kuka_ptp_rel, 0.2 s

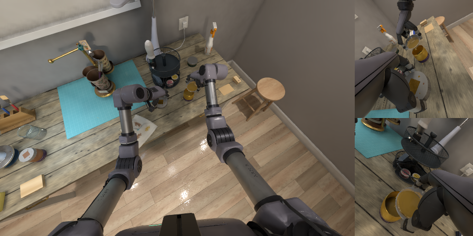R joints 44 -5 64 19 -78 -29, 677 -145 111, -6 8 -100, 82 57 0, 74, tips 15 4 124, 25 95 126, 5 91 126, -12 43 55, -28 40 51. L joints 27 -3 93 -157 92 140, 553 62 150, 0 0 -100, -68 73 0, 67, tips 16 -6 124, 24 -87 125, 5 -89 125, -12 -43 56, -28 -40 51. Torso joints 507. Base. Camera 216 -5 754, 36 -3 -93, -8 -100 0

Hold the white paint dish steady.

R: PTP_REL {A1 2.44, A2 2.29, A3 -4.77, A4 6.59, A5 -0.48, A6 0.95}
R: GRIP(58.7)
R: SET_index({index_x 1.0, index_y -0.1, index_z 0.0})
L: PTP_REL {A1 0.02, A2 -0.07, A3 -0.04, A4 -0.05, A5 -0.03, A6 0.00}
L: GRIP(51.4)
